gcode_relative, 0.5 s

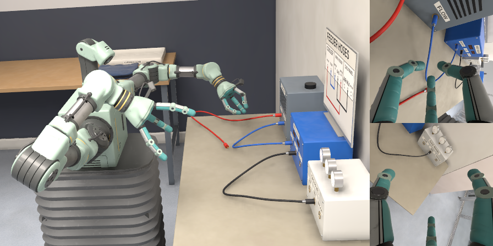R 325 -350 350, 78 7 -62, 27 -93 23, 142, tips 0 -82 147, 71 41 147, -71 41 147. L 562 447 119, 57 -55 -61, 57 -26 78, 28, tips 0 22 147, 19 -11 146, -19 -11 146. Base. Camera 443 -1643 880, -6 93 -36, 100 4 -6

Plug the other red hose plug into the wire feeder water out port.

T2 G91 G1 X-49.1 Y-33.9 Z-17.7 A5.7 B-0.9 C-18.8 S28.0
